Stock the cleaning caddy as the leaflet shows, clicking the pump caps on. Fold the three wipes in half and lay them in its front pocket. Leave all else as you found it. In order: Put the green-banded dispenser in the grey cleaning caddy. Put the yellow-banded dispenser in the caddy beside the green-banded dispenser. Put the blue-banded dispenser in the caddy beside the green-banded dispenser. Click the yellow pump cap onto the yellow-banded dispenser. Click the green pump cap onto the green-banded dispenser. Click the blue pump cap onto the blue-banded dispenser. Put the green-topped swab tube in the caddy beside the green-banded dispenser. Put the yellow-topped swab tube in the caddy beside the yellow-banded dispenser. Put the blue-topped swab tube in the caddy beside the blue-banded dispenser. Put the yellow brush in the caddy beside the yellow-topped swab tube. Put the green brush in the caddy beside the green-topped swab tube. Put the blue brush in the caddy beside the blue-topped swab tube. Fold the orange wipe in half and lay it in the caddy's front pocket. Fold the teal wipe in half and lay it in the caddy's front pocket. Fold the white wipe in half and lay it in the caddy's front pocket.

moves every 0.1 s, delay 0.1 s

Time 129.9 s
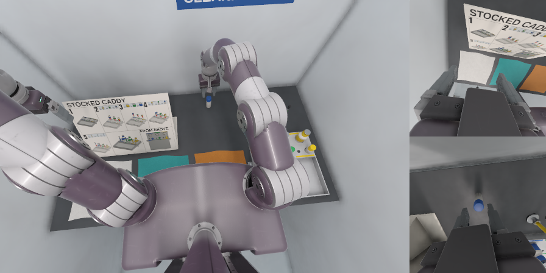C566 R505691393500600500598500517044e521589342 L374633322500600500599500510094e419538284 E494566

R502515498
R502517498
R502519497
R502518498
R501516499
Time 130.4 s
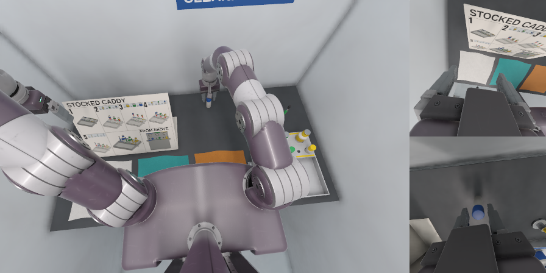C566 R506701392500600499598500517044e520596343 L374633322500600500599500510094e419538284 E494566

R501512500
R501508499
R501504499
hold
R501499499
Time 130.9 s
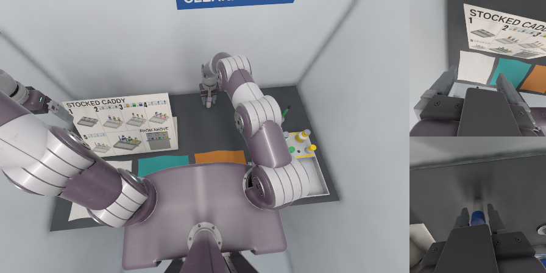C566 R506706393500600499598500517044e520601344 L374633322500600500599500510094e419538284 E494566

hold
R501499499500500500470
hold
hold
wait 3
R501491499
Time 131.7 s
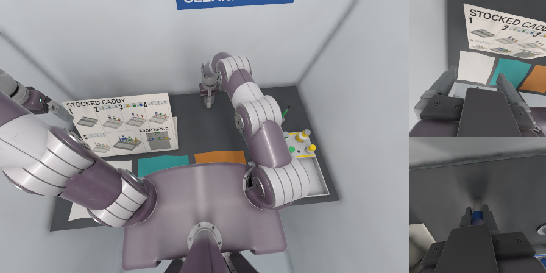C566 R506706393500600499598500517026e520601344 L374633322500600500599500510094e419538284 E494566

R502482498
R503473497
R505468495
R511467488
R518470479
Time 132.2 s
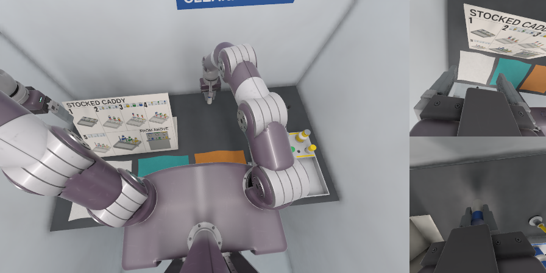C566 R507696392500600500598500517026e521591342 L374633322500600500599500510094e419538284 E494566

R525474472
R529478468
R530480467
R530480466
R530480466
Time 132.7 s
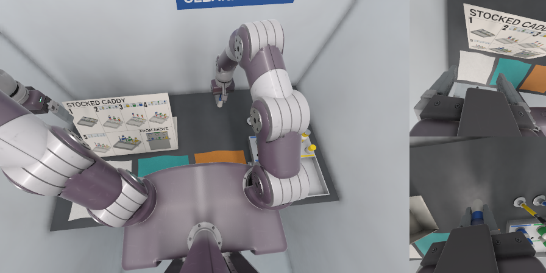C566 R521681376499600500598500517026e528570334 L373633322500600500599500510094e419539284 E494566

R530480466
R530482466
R531485465499498499500
R532491465500494499500
R533496465500491500500
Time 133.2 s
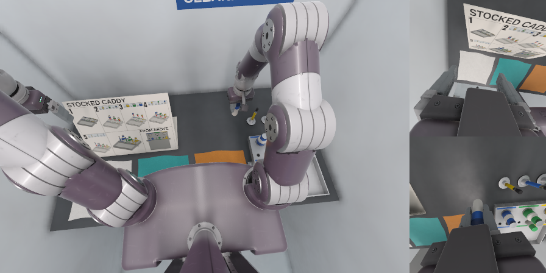C566 R536672358500600500598500520026e538555323 L373633322500600500599500510094e419539284 E494566

R534499465499490500500e520489490 Le500500500
R535500465499489500500
R535501465500489499500
R534500465500489499500
R533500465499489499500
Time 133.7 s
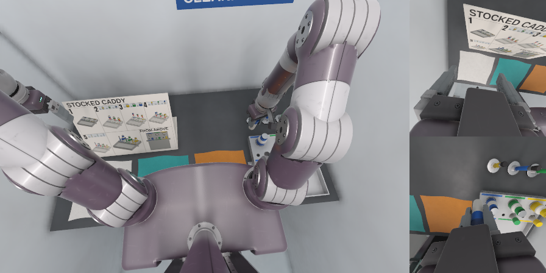C566 R554672339499600501592500539026e549549315 L373633322500600500599500510094e419539284 E494566

R534500465499489499500
R534502465500489500500
R532505467500490500500
R525517474500493499500
R518530482
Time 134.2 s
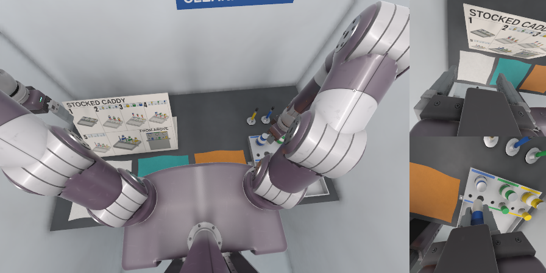C566 R571673321499600501583500556026e563547307 L373633322500600500599500510094e419539285 E494566

R511536490
R505536494
R501529496
R500519498
R500509499
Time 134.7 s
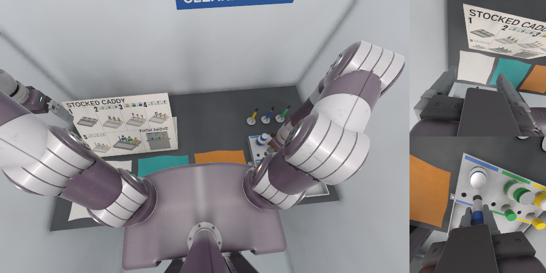C566 R575691317500600500582500557026e569563308 L373633322500600500599500510094e419539285 E494566

R500502500500499500500
R501499500
hold
R500500499
R500502498
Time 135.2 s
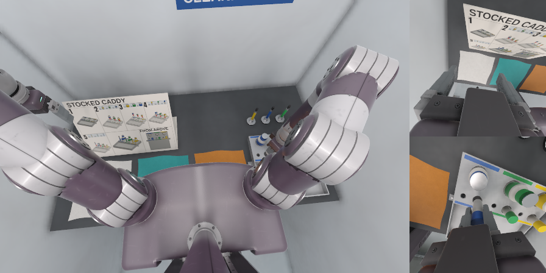C566 R575692317500600500582500558026e569566308 L373633322500600500599500510094e419539285 E494566

R501504497
R501505498
R500505499
R500504500
R500503499
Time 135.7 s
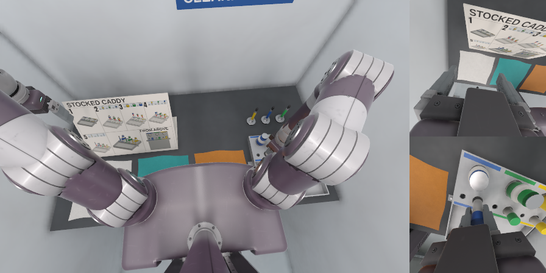C566 R575695317500600500582500558026e569568308 L373633322500600500599500510094e419539285 E494566

hold
hold
hold
R500501499
R500503499
R500504500
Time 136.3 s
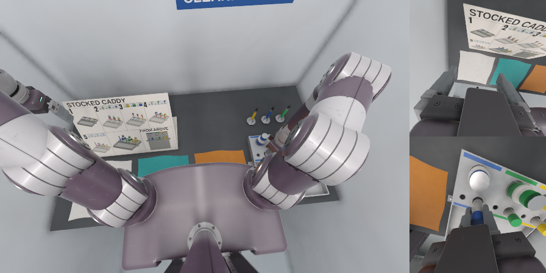C566 R575696317500600500582500558026e569569308 L373633322500600500599500510094e419539285 E494566

R500504500
R501504499
R501504499
R500504499
R500505499
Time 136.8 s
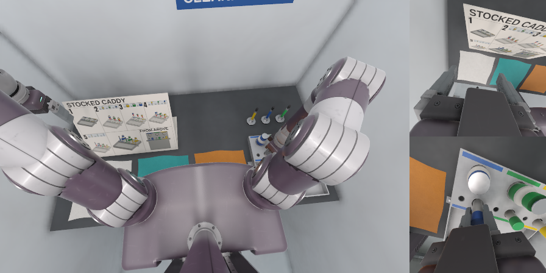C566 R575699317500600500582500558026e569572308 L373633322500600500599500510094e419539285 E494566

R500505499
R500504499
R500504499
R501504499
R501505499
